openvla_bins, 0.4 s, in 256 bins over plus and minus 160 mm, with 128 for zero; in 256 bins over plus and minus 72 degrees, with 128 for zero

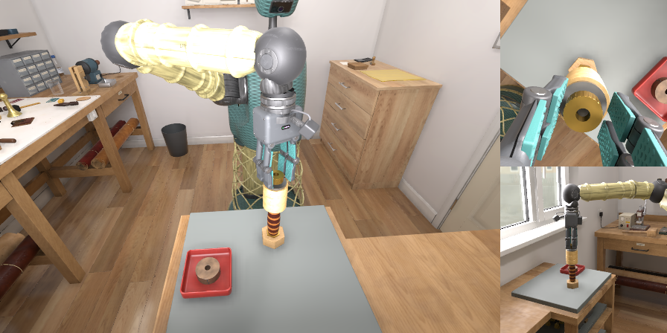R 56 13 514, 4 83 55, -88 29 -37, 42. Camera 549, -2 -83 -56

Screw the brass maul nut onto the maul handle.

128 128 128 127 113 118 96
